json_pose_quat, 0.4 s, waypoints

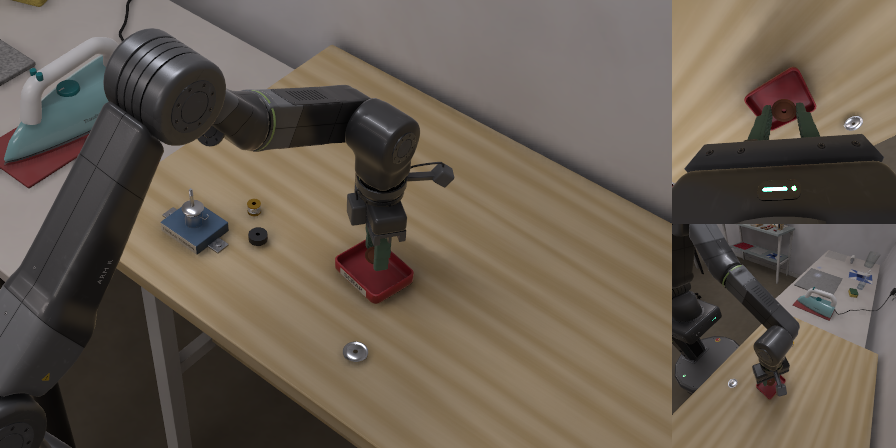R 646 -178 57, -1 0 -100, -69 -73 0, 34. Camera -334 -731 1254, 59 38 -71, 55 -84 1
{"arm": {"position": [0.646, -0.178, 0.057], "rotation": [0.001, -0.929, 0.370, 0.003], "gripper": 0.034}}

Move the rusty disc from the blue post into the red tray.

{"arm": {"position": [0.646, -0.168, 0.039], "gripper": 0.000}}
